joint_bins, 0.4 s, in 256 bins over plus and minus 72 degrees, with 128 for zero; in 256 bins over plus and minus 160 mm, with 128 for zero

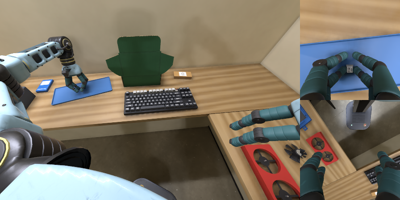R joints 117 51 -72 127 129 -108 -4, 284 -150 1255, 0 0 -100, 0 100 0, 112, tips 19 -66 131, 19 66 131, -19 66 131, -19 -66 131. L joints 98 79 -107 62 -78 100 111, 377 577 1026, -25 -19 -95, -62 78 0, 8, tips 19 12 131, 19 -12 130, -19 -15 131, -19 14 131. Torso joints 780. Base. Camera 123 34 1476, 58 27 -77, 42 -91 0

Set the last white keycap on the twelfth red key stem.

128 128 128 128 128 128 128 255 128 128 128 128 128 128 128 128 128 128 128 128 136 134 133 142 122 137 130 23 128 128 128 128 128 128 128 129 128 128 128 128 128 128 128 128
